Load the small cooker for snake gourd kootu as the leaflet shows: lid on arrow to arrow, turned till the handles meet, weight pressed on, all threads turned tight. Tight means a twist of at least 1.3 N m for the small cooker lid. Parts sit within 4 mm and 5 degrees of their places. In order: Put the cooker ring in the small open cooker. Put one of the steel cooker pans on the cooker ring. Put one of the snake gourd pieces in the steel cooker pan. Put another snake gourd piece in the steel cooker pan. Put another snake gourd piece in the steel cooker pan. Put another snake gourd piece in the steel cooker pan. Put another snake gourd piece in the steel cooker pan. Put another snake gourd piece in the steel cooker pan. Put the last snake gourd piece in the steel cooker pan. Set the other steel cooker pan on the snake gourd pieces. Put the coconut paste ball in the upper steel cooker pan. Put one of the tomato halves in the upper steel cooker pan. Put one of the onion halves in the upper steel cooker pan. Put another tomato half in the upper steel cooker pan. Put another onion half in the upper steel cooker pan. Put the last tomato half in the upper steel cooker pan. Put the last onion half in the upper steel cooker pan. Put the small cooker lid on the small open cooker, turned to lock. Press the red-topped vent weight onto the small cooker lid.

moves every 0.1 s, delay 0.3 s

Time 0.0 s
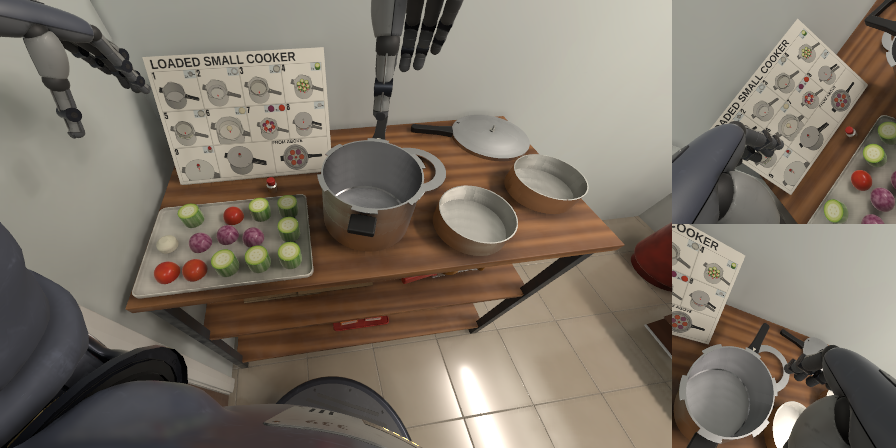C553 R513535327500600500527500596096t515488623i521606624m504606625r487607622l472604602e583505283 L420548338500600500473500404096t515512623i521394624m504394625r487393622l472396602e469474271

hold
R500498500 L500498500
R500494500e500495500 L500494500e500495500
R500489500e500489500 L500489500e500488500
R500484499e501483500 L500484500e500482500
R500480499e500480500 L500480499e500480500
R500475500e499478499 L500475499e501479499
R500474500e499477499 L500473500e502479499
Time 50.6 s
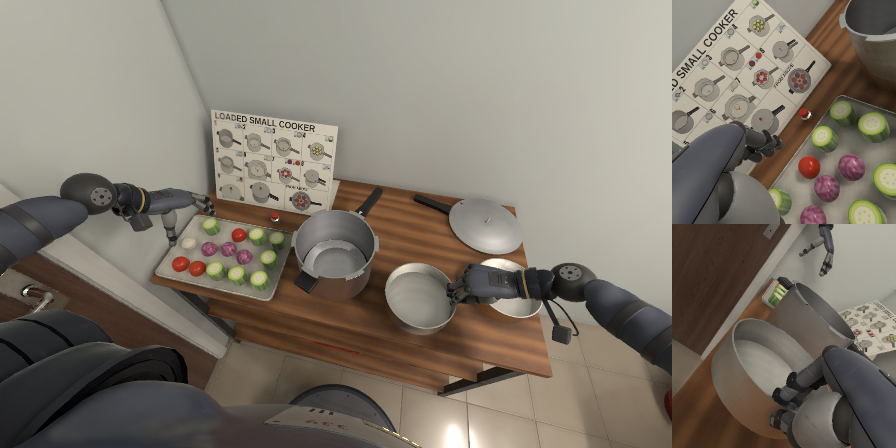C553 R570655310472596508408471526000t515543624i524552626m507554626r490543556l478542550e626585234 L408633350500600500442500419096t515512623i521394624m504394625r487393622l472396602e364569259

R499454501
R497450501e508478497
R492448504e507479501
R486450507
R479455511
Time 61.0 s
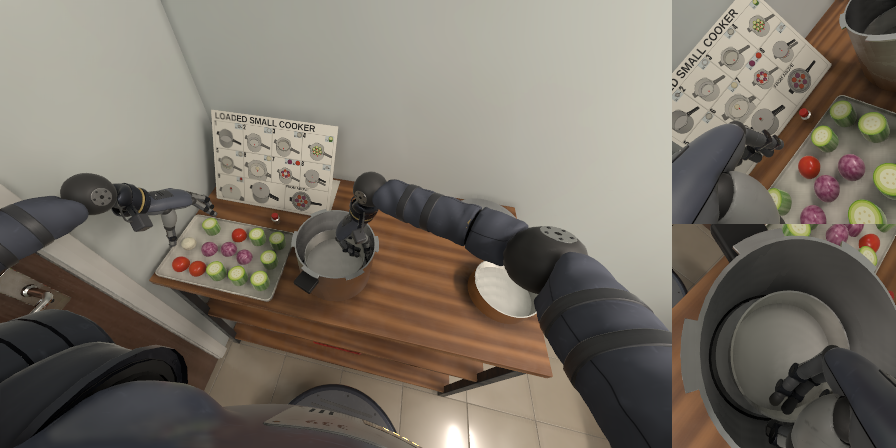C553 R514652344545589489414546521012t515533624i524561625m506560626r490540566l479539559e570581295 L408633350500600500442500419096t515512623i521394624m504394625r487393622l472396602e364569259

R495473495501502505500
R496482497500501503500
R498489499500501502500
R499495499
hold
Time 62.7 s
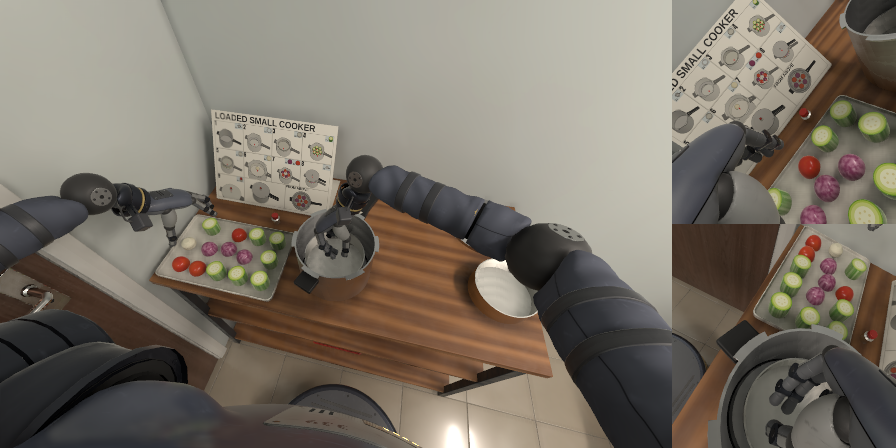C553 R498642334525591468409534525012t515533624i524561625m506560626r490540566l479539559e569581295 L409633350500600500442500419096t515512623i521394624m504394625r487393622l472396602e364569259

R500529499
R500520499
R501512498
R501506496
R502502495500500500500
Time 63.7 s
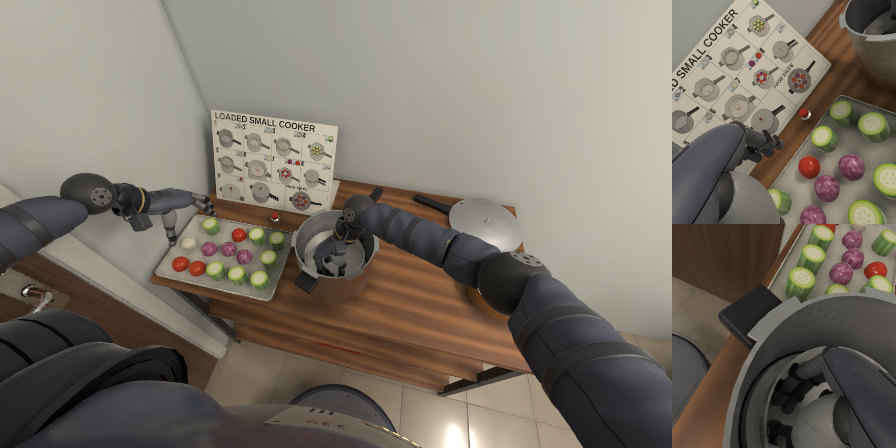C553 R497664330524591465409533524012t515533624i524561625m506560626r490540566l479539559e564591291 L408633350500600500442500419096t515512623i521394624m504394625r487393622l472396602e364569259

Rt500500501
hold
hold
hold
hold
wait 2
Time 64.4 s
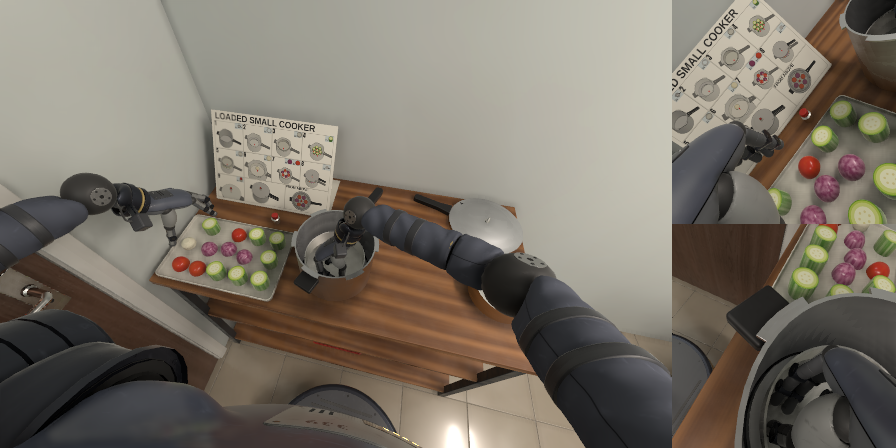C553 R497664329524591465409533524012t515533625i524561625m506560626r490540566l479539559e565592291 L408633350500600500442500419096t515512623i521394624m504394625r487393622l472396602e364569259

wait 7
R500500499
hold
hold
hold
hold
R501500500
hold
hold
R500500499
hold
R500500500
R500499503
R499497506
R499490505
R499481503501500500500
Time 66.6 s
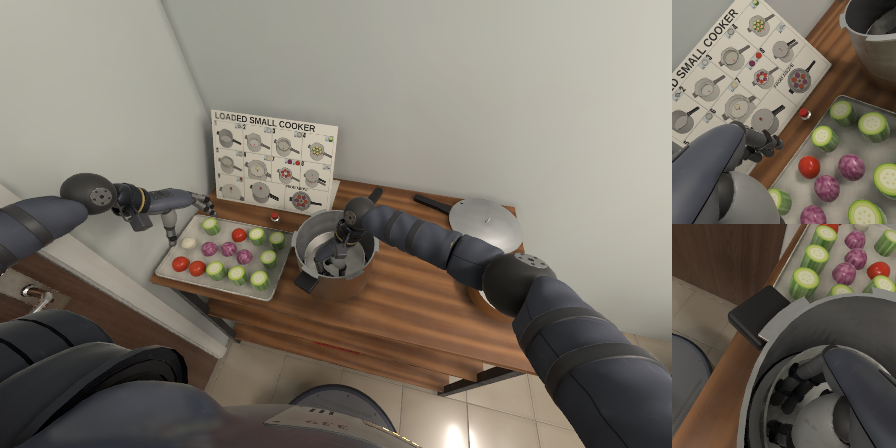C553 R497664329524591465409533524012t515534625i524561625m506560626r490540566l479539559e565592291 L408633350500600500442500419096t515512623i521394624m504394625r487393622l472396602e364569260

R500470503504500499500
R499462503506500498500
R499459503507500497500e513475509
R499460503507500497500
R499466503506500497500
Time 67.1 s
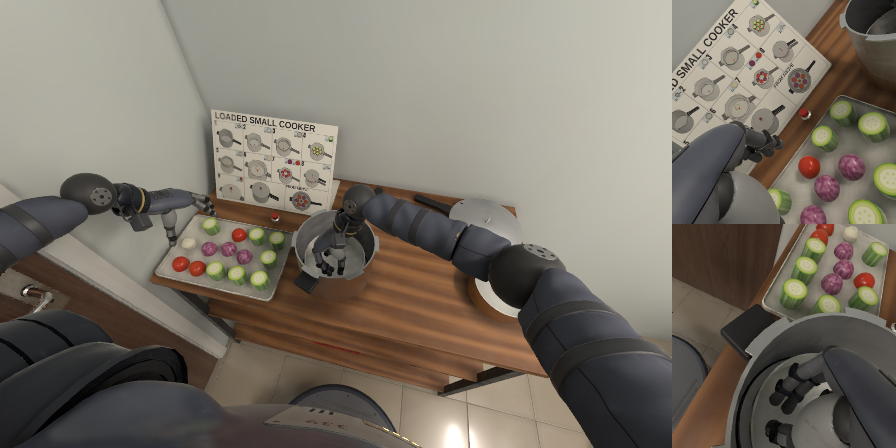C553 R497654331524592468409533526012t515534625i524561625m506560626r490540566l479539559e566588292 L409633350500600500442500419096t515512623i521394624m504394625r487393622l472396602e364569259

R499474503505500498500
R499482502503500499500
R500489501502500499500
hold
R500499500
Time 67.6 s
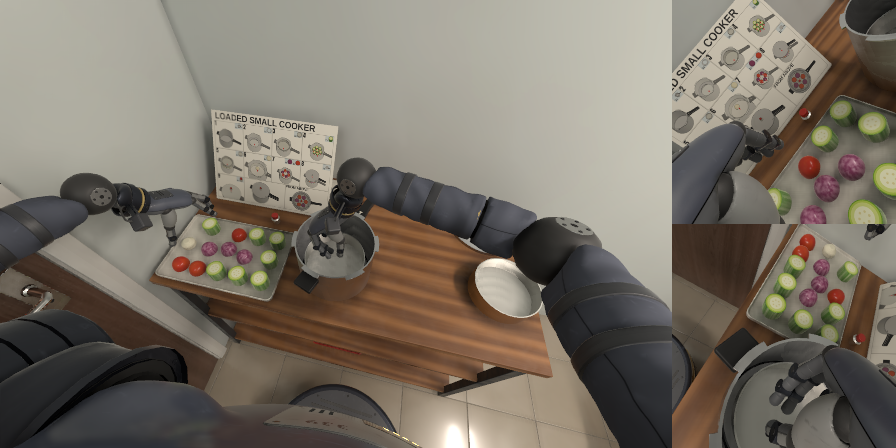C553 R496636333529594479411534530012t515534625i524561625m506560626r490540566l479539559e572576296 L409633350500600500442500419096t515512623i521394624m504394625r487393622l472396602e364569260

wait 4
Li499500500m500507500r500502500
Li497500500m500533494r500520501l501508504
Li495500500m501555473r501552487l503537506
Li495500500m502551457r502562457l507561486
Lm502528461r502542447l506554460
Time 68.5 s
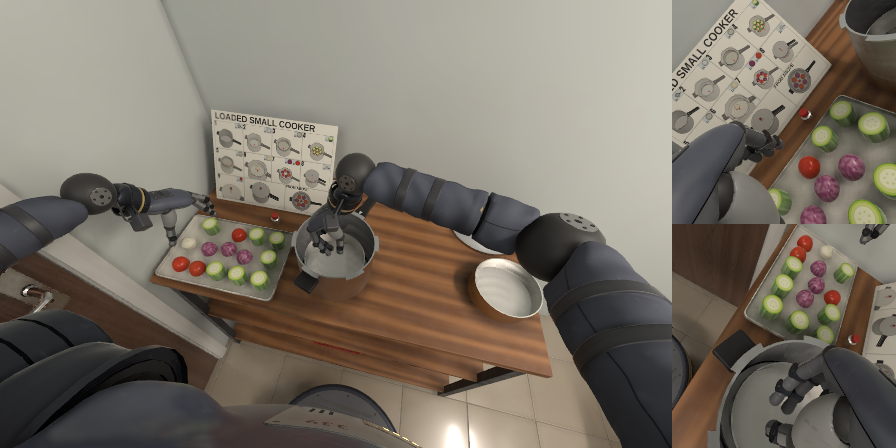C553 R496634333529594480411534530012t515534625i524561625m506560626r490540566l479539559e572575296 L408633350500600500442500419096t515512623i521394624m504395625r487394622l472396602e364569259

Lm501509478r502514461l505527456
Lm501503491r501502487l501504473
Lm500501494r500500498l500500491
Lm500500496r500500498
R501497500t500493500i500506500m500507500 L500502501502499499500r500499497l500500498
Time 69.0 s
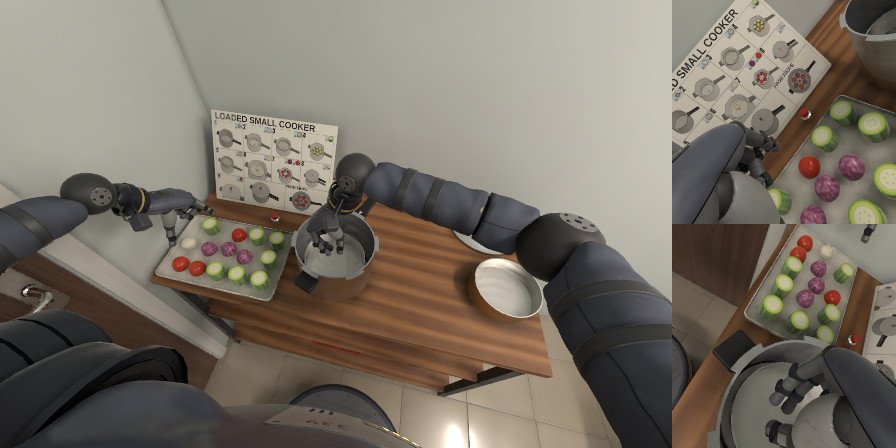C553 R496634333529594480411534530012t515534625i524561625m506560626r490540566l479539559e572575296 L408633350500600500442500419072t515512623i515395624m506456580r490460571l479462572e364569259

R501491500i500507500 L500505504505498499500r500500498
R506488498500503501500 L500509507509497497500r500500498l500500498
R517491496501509502500 L502512508514496495500l500500498
R528497495502514502500 L505513506516496493500e505520483
R533503494502516502500 L510512502516496491500e507523480
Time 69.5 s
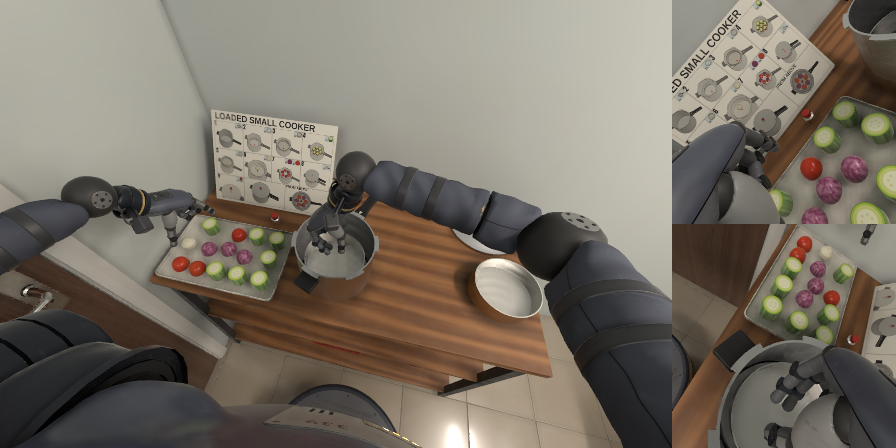C553 R496632333529594480411534530023t515528625i524566625m507566626r490540566l479539559e573574296 L409635351501600505443504418071t515512623i515395624m506457574r490460567l479461562e365571258

R535506493502517503500 L513510497515496489500
R534507493502517503500e537502480 L514508492514496487500
R534506493503517502500 L513506487512496485500
R534506493503517501500 L512504484510495484500
R534506493503518501500 L511501482509493484500
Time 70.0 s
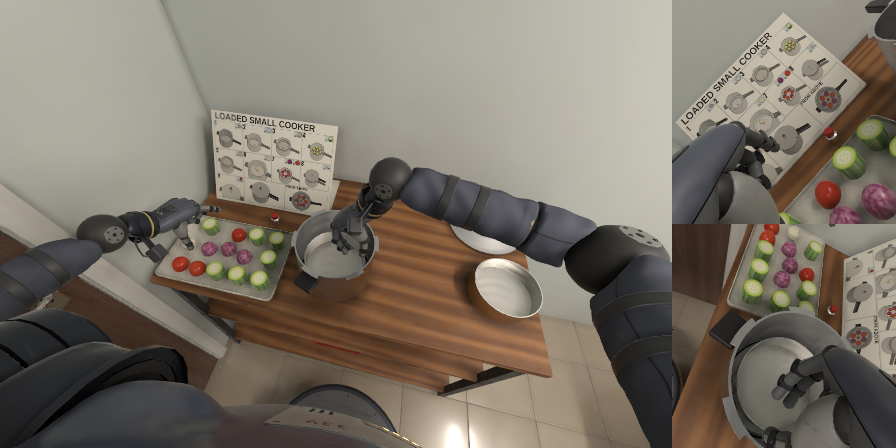C553 R510632331520595477420529552025t515527625i524568625m507567626r490540566l479539559e589576290 L412640354514594530452533419071t515512623i515395624m506457574r490460566l478461560e367581249

R535506493503518502500 L508499480508492485500
R535506493503517502500 L504497480507491485500
R534507493503517501500 L500496480506489486500
R533507493503517500500 L495496481504487487500
R533506493503517500500 L490496483503485488500
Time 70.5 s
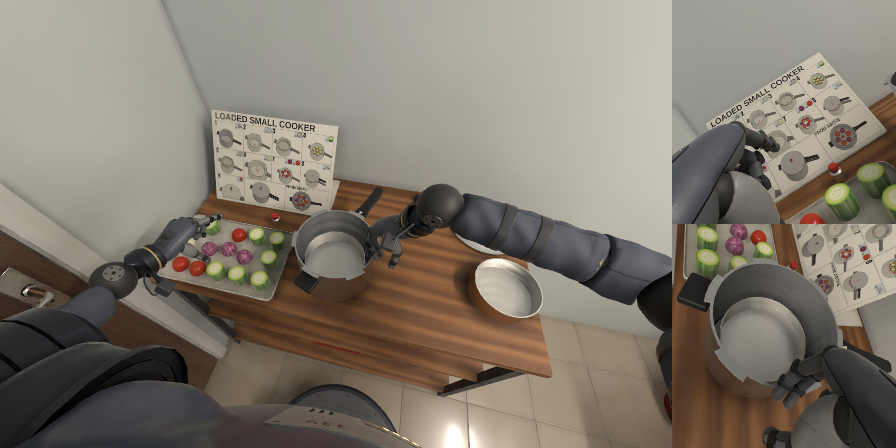C553 R528635327509597478440523577025t515527625i524568625m507567626r490540566l479539559e607577277 L419641346535580549474558423071t515512623i515395624m506457574r490460566l478461560e386604228

R534506493503517500500 L486496485503484490500t500493502i500513502
R534506493503517500500e518498473 L484496487502483493500t500488502i500517502
R534507492503517500500 L483497489501481495500t500489501i500515501
R534507493503517500500 L482498491500481497500t500489500i500511500
R533507493503517499500 L483499493499481498500t500491499i500504500
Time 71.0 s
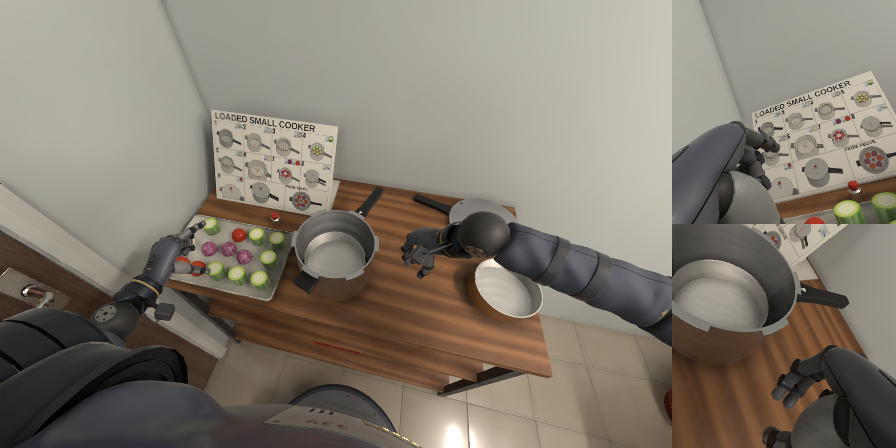C553 R546639323501598482468517593025t515527625i524568625m507567626r490540566l479539559e618579261 L416639337537567565508567426069t515511623i515398624m506457574r490460566l478461560e407613211

R533506493504517499500 L484501495497481499500t500493500i500499500
R532506492504517499500 L486502497497481500500t500488500i501513499m500500499r500500499l500499499e469480498
R533506492503517498500 L489504498496481501500t500498500i500502500m500499500r500500501e471485505
R533506493503517498500 L493506501494482502500t500488499i500512499m500500499r500500499e479494511
R533507494503517498500 L499508504491483503500t500501500i500495500m500500501r500500501l501500500e486503518
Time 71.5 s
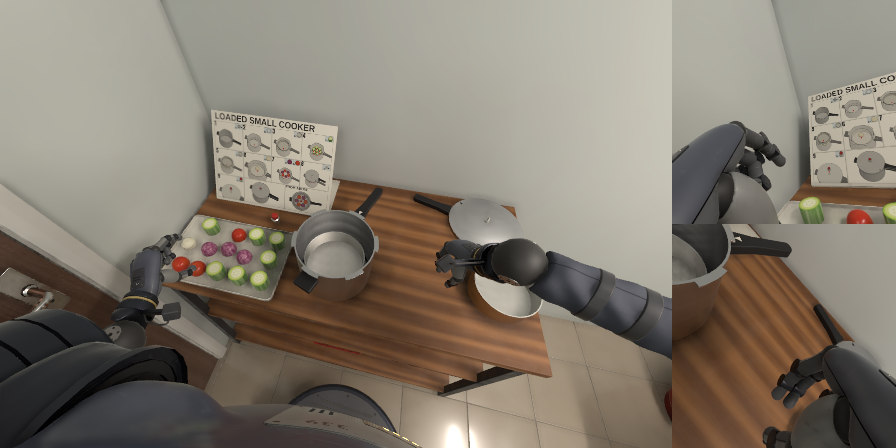C553 R566643319496599490502510599025t515527625i524568625m507567626r490540566l479539559e626579244 L405638333514566573539564434043t515493625i515414626m506457574r490460566l478461560e406607204

R533507493503517498500 L506507508489484503500i500496500e492513525
R532507493503517498500 L512507513487485503500t500505500e497521533
R529506494502515498500 L516504517485488504500e501525542
R524505495502512498500 L518501521483491504500e503525549
R518503497502509498500 L518497523482494504500e504523553
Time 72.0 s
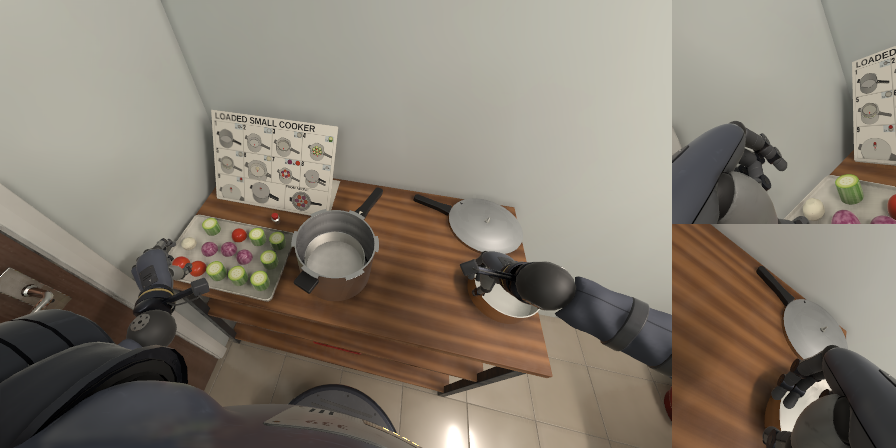C553 R582646316497600496531505595026t515527625i524568625m507567626r490540566l479539559e629578236 L403641334491575566555559441034t515487625i515419625m506457575r490460566l479461559e400608211

R511502498501506499500 L516494522481497503500e504518554
R506501499500503500500 L513493518480500502500e502512551
L511493515480503501500e500506547
L508493512481505500500e498501541
L505494509482507499500e495497535
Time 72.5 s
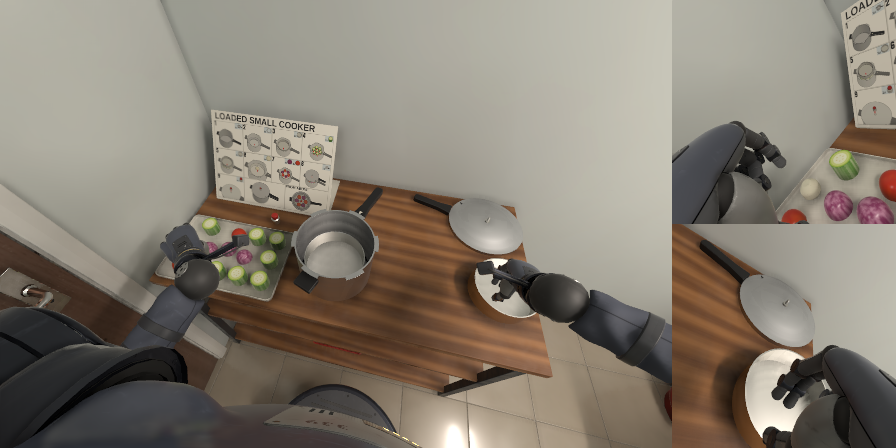C553 R593648313500600500550500587026t515527625i524568625m507567626r490540566l479539559e630577230 L411642344477590538561544434037t515489624i515417625m506457575r490460566l479461559e402620236

L503495506483509498500
L501496504484510497500
L500498502485511496500
L499500500486512495500
L498502498488514495500
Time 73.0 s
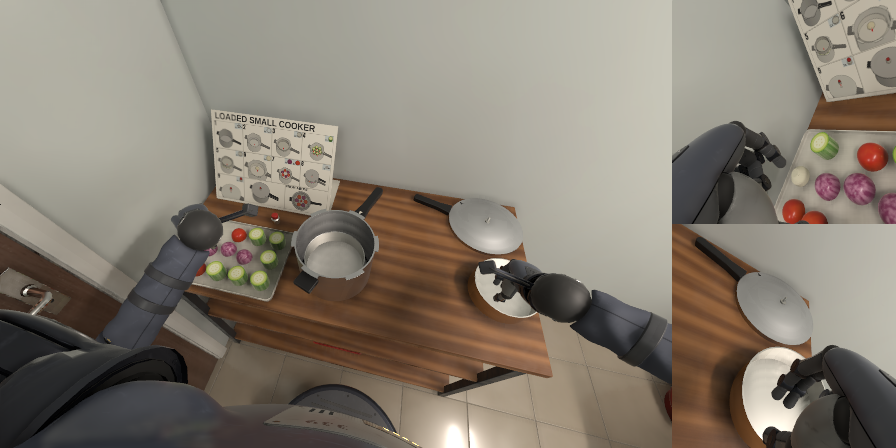C553 R594648313499600500551501586026t515527625i524568625m507567626r490540566l479539559e630577230 L416639348479597507553517417038t515489624i515417625m506457575r490460566l479461559e400620257

L497504496489515494500
L496505495490515494500
L496505494492516494500
L495507493494517493500
L495509493495517493500
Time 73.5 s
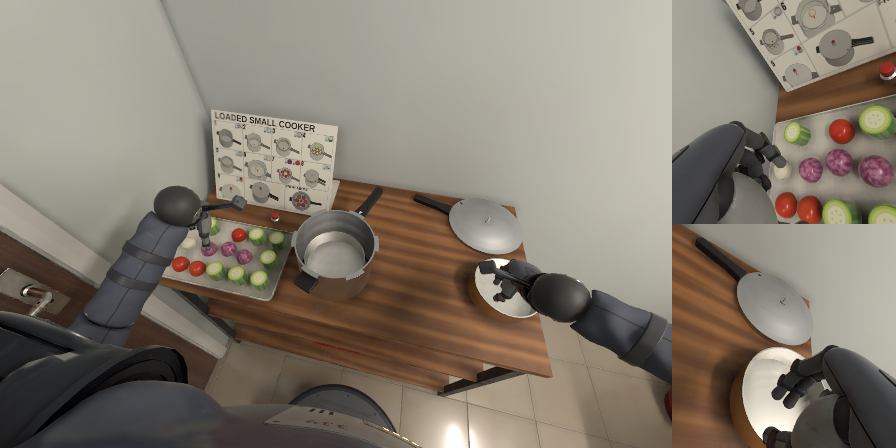C553 R594648313499600500551501586026t515527625i524568625m507567626r490540566l479539559e630577230 L415639347487598485528489405038t515489624i515417625m506457575r490460566l479461559e394615262

L494510492497517494500
L494510492499518494500
L493511492500518494500
L493512492502518494500
L492512493504518495500
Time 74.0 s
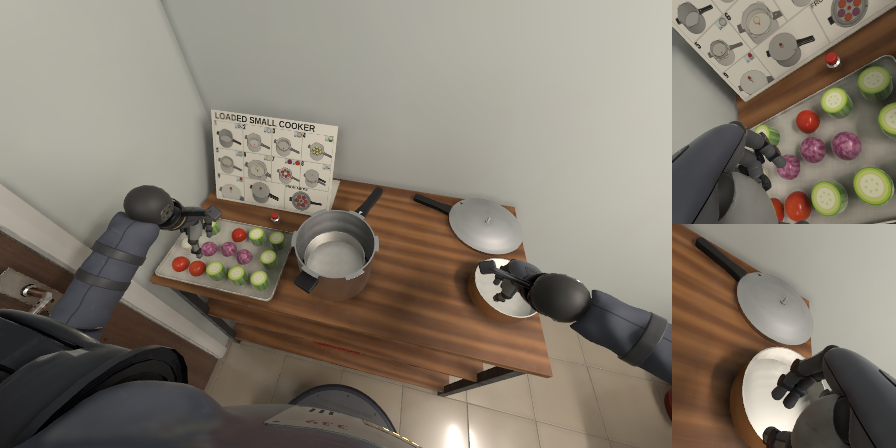C553 R594648313499600500551501586026t515527625i524568625m507567626r490540566l479539559e630577230 L413643343492597479499479402038t515489624i515417625m506457575r490460566l479461559e389611258

L492512494506518496500
L493511496507517496500
L495510499508517497500
L498509501508516497500
L502509502507513497500
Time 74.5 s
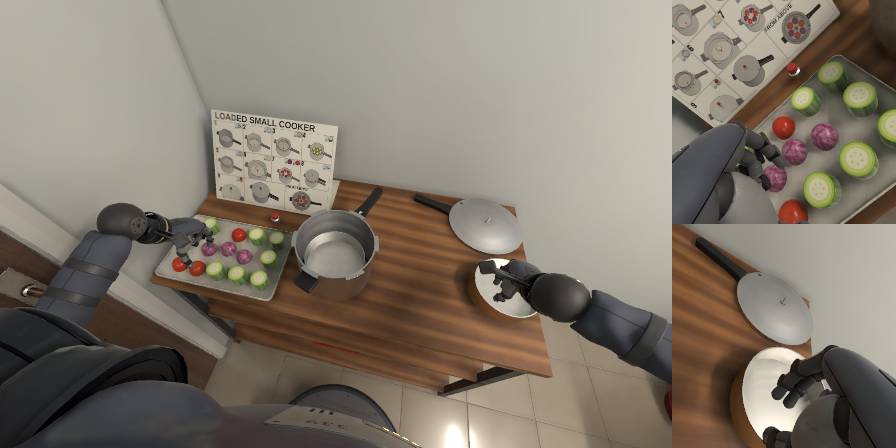C553 R594648313499600500551501586026t515527625i524568625m507567626r490540566l479539559e630577230 L409650340495599486464485408038t515489624i515417625m506457575r490460566l479461559e385607248

L505508502505510498500
L508507500503507498500
L507505500501504498500
hold
hold
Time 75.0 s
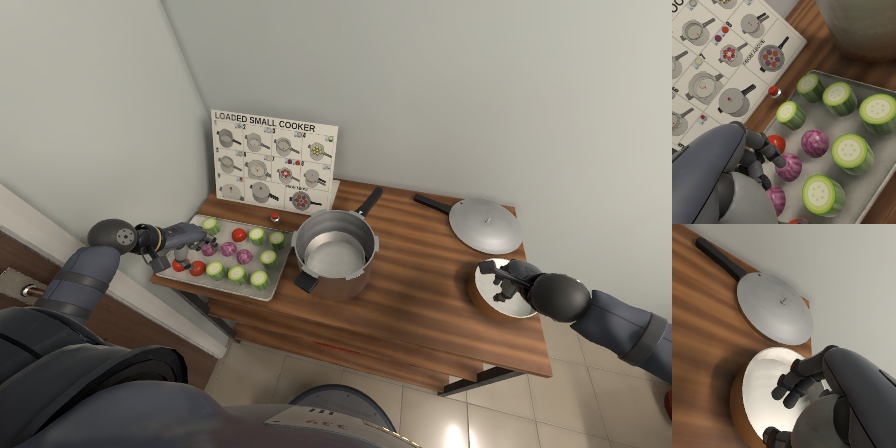C553 R594648313499600500551501586026t515527625i524568625m507567626r490540566l479539559e630577230 L409655341499600500439499420038t515489624i515417625m506457575r490460566l479461559e385607245

L500500499
hold
L500502500
L500507500
L500514499500501500500
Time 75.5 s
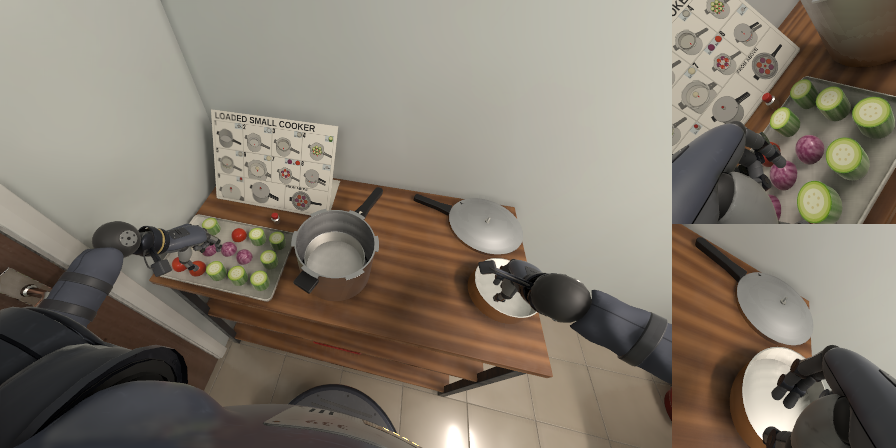C553 R594648313499600500551501586026t515527625i524568625m507567626r490540566l479539559e630577230 L411656341500600500438500422038t515489624i515417625m506457575r490460566l479461559e385607245

L499522499
L499526500
L500525500499500500500
L500519500
L500513499
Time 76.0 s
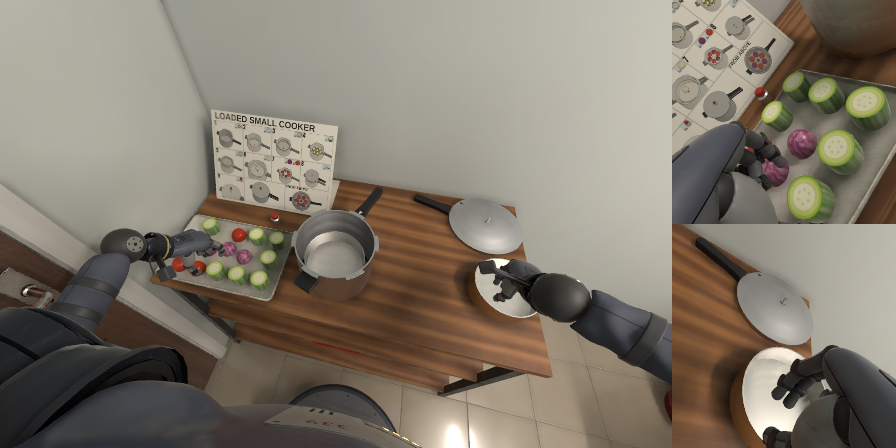C553 R594648313499600500551501586026t515527625i524568625m507567626r490540566l479539559e630577230 L411663340500600500437500422038t515489624i515417625m506457575r490460566l479461559e386609245

L500507499
L500503500
hold
hold
Lt500494500i500505500
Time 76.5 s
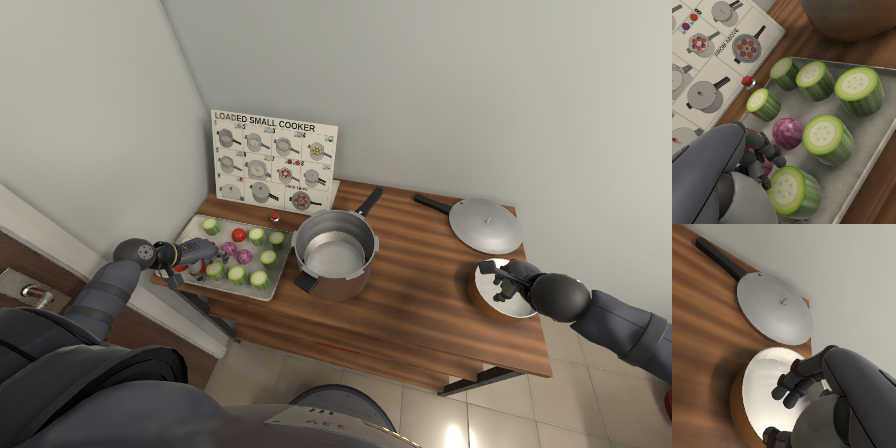C553 R594648313499600500551501586026t515527625i524568625m507567626r490540566l479539559e630577230 L411671340500600499437500422038t515489624i515417625m506457575r490460566l479461559e389611246

hold
Lt500494500i500505500
Lt500496500i500505500
Lt500497500i500505500
Lt500497500i500501500
Li500503500m500500499r500500499
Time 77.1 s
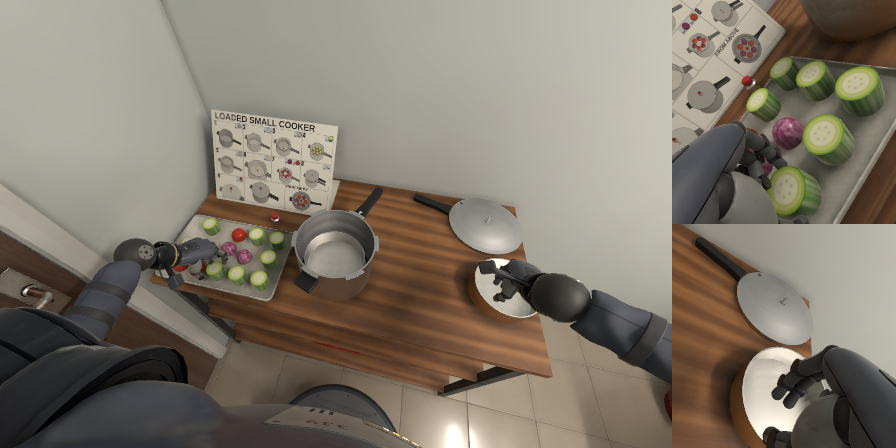C553 R594648313499600500551501586026t515527625i524568625m507567626r490540566l479539559e630577230 L411671340500600500437500422029t515484624i515422625m506457575r490460566l479461559e389611246

Lt501493499i501507499m500500497r500500497l500500498
Lt501490498i501512498
Lt501490498m500500497r500500497l500500497
Lt501488498i501512498m500500497r500500497
Lm500500497r500500497l501499498
Lm500500497r500500497l501499498
Lt500489498m500500497r500500497l501499498
hold
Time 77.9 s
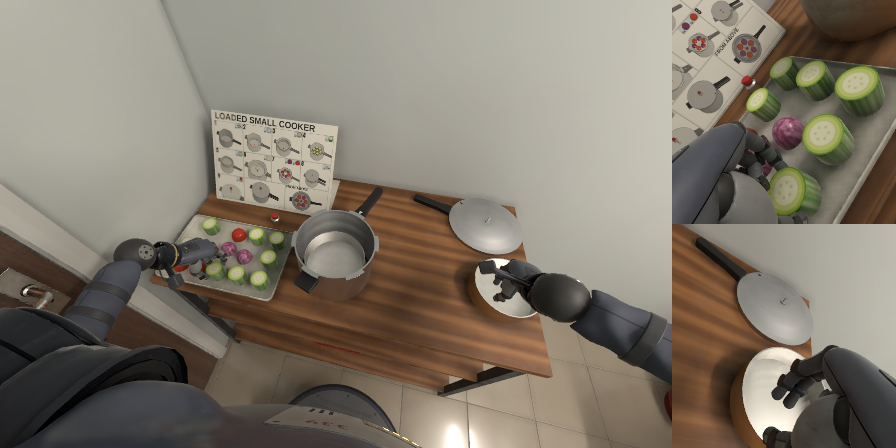C553 R594648313499600500551501586026t515527625i524568625m507567626r490540566l479539559e630577230 L411671340500600499437500422025t516481624i515425625m506456570r490460562l479460556e389611246

Lm500500497r500499497l500500498
hold
L500496500m500500497l500500498
L500491500
L500481500m500499498r499499499l500499499
L501468500
